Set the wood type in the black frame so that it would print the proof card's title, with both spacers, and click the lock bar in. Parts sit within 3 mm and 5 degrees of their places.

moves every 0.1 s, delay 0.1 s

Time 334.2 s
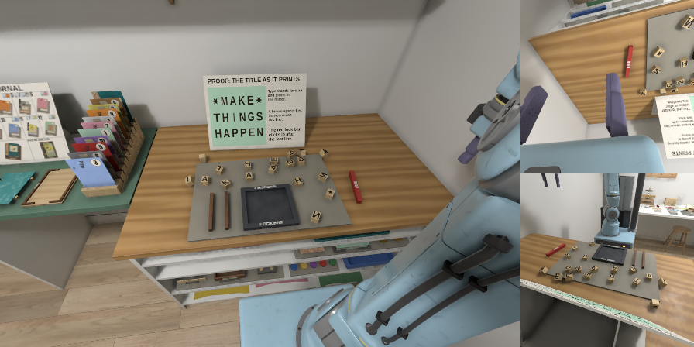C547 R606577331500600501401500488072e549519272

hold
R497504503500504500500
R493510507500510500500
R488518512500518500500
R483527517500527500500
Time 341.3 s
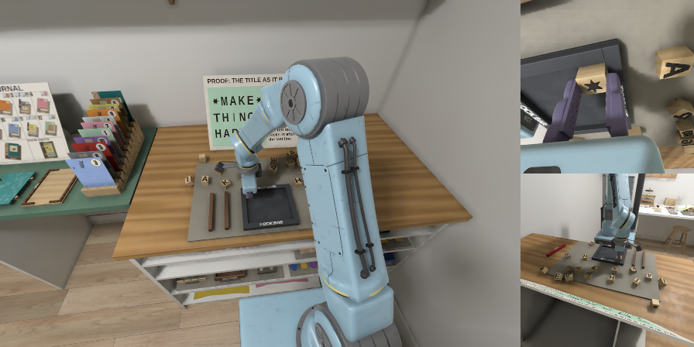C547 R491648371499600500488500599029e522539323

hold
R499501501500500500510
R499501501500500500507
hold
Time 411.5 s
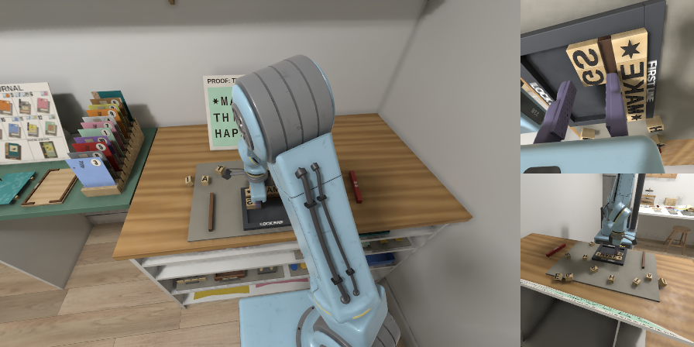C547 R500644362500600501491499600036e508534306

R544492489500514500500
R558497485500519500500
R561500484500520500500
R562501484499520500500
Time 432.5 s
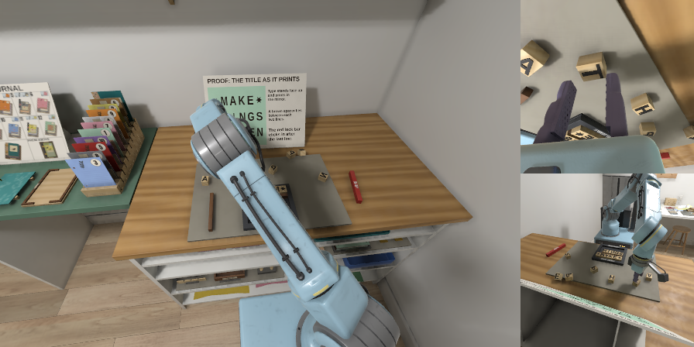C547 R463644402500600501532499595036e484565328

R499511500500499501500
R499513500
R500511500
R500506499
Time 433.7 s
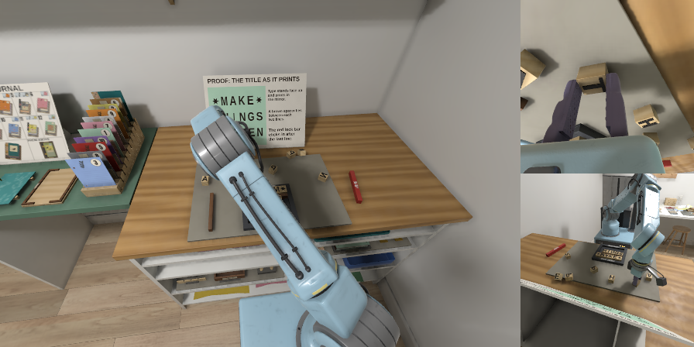C547 R463650402499600501531499595029e484567329

R500494500
R501487500
R503477498500499500500
R508472494500498500500
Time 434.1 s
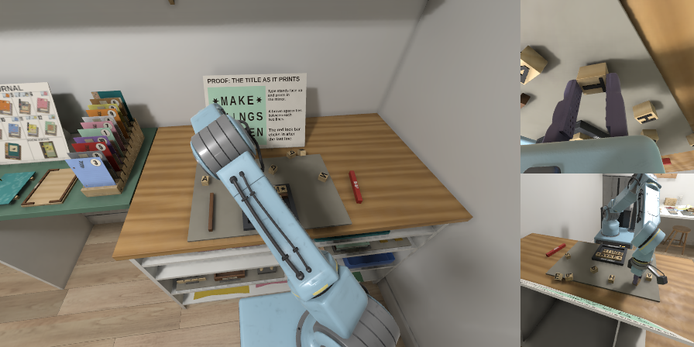C547 R463646402499600501531499595029e485564327

R525478484500495500500
R542489474500491500500
R551495468500489500500
R554498465500489499500
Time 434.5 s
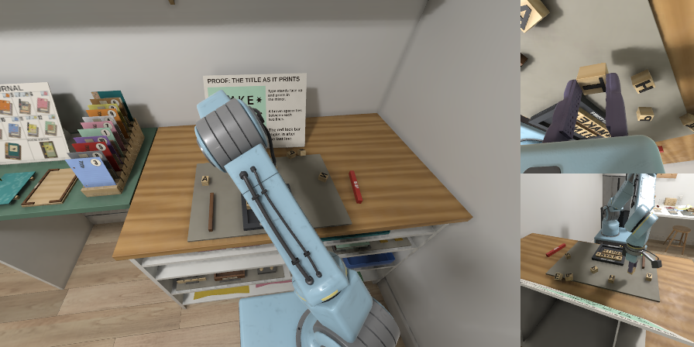C547 R476638393499600502522499598029e494549319

R554500465499489499500
R553500466499489499500
R554500466500489500500
R552500467500489500500
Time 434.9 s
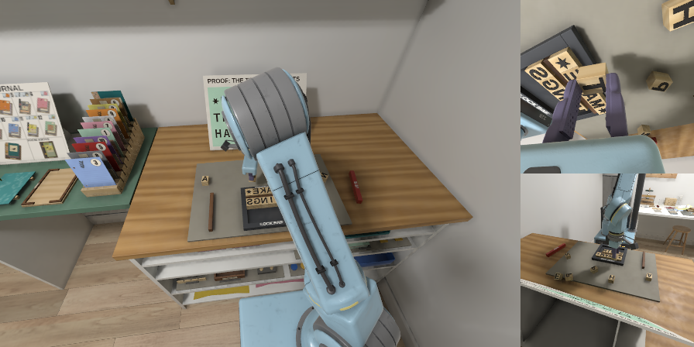C547 R500638378499600502505499600029e508536311

R550501468499490499500
R543502473499491499500
R529506482500494500500
R514509491500497500500
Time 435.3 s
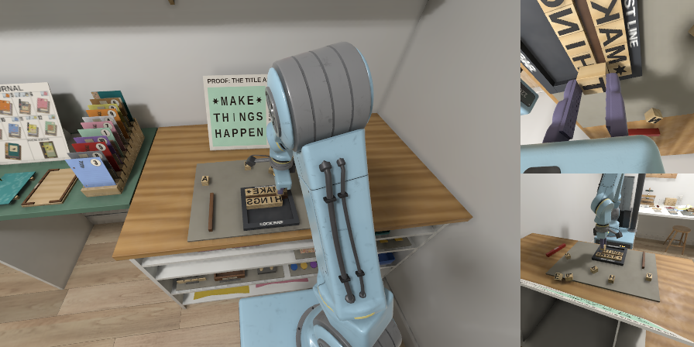C547 R520638365499600501490499599029e519530306

R505507497
hold
hold
hold
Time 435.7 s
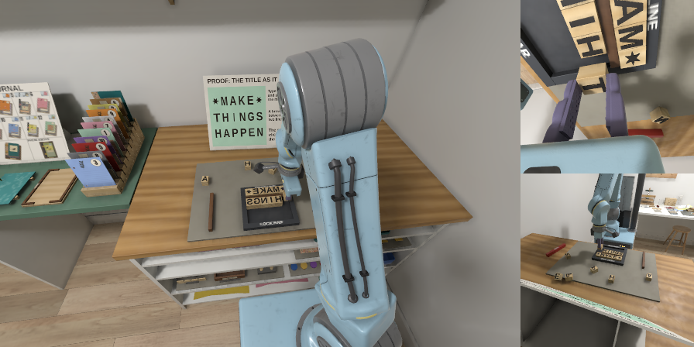C547 R522641364499600501488499599029e519530307

R499503500
R499507500
R500508500
R500508500
R497506499
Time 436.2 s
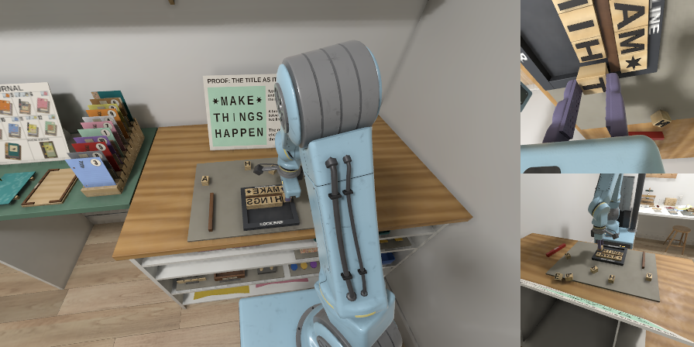C547 R522643364499600501488499599029e518532309

R496503499
R497502500
R499503501
R499505501
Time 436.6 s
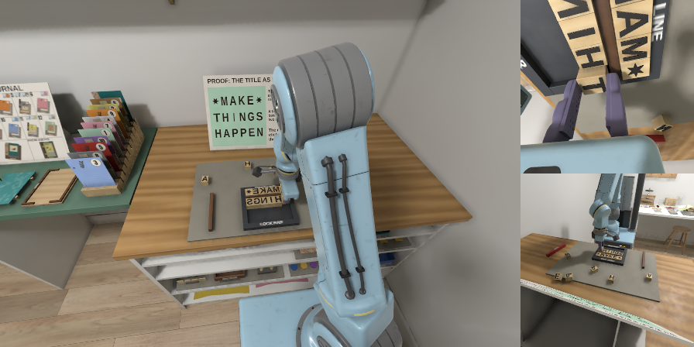C547 R521645364500600501488499599029e517532310

R499506500
R499506501
R499506503
R499505503
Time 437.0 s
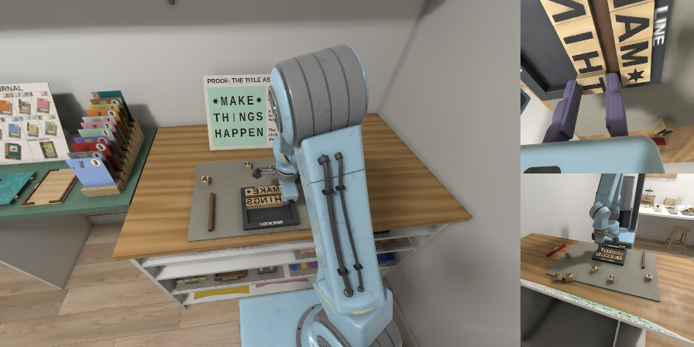C547 R521647364500600501488499599029e517534312

hold
R499501501
hold
hold
R499501501500501500510
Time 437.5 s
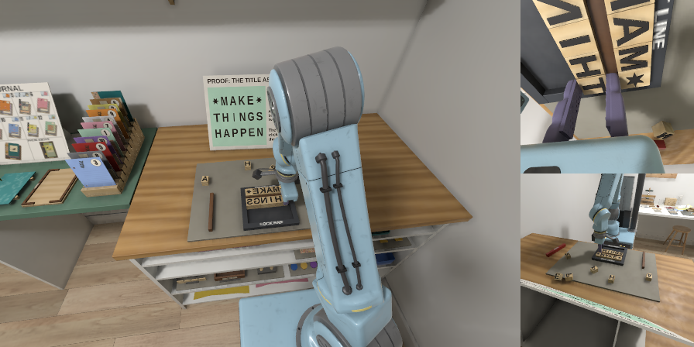C547 R521648365500600501488499599029e517534313

R499501501500501500507
hold
hold
hold
hold
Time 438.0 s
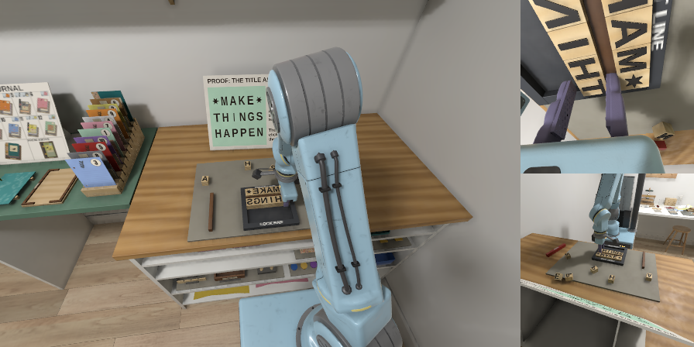C547 R521648365500600501489499599036e517534313

R500493501
R498487501500498500500
R487485498500490500500
R473488495500480500483
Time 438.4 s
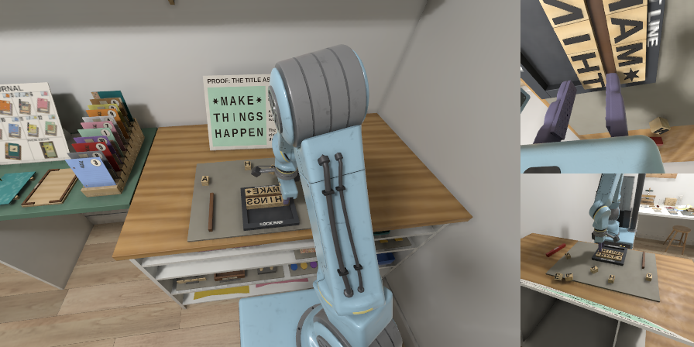C547 R519644365500600501483499598036e517532309

R456493491500468500500
R444499488500460500500
R440502487500457500500
R439501486501456500500
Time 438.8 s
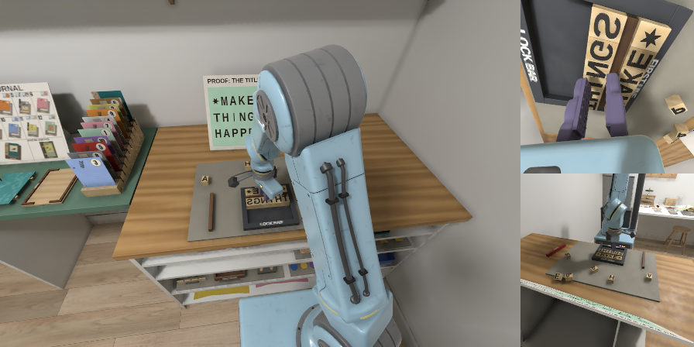C547 R496643360499600500432499573019e512532306

R440501486501457500500
R440502486500457500500
R442502487500458500500
R448502489500463500500
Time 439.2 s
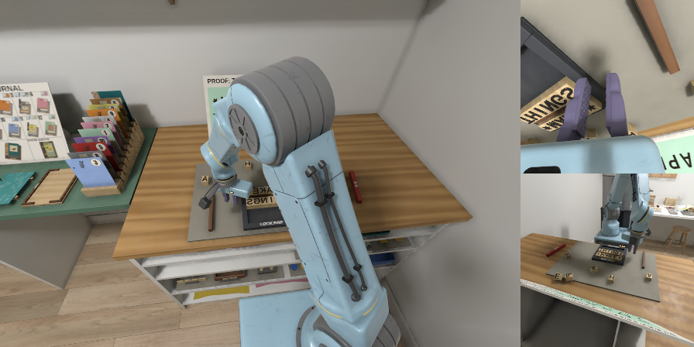C547 R469643354500600501401499515019e504535306

R464505492500475500500
R480507496500486500500
R491505498500493500500
hold
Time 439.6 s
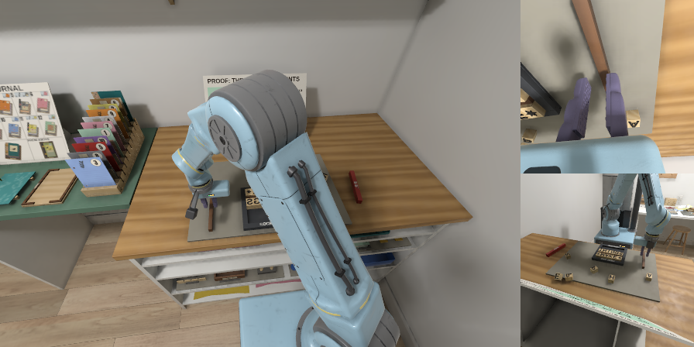C547 R458645351500600501401500488019e499539307

hold
hold
hold
R500507500
R500513499
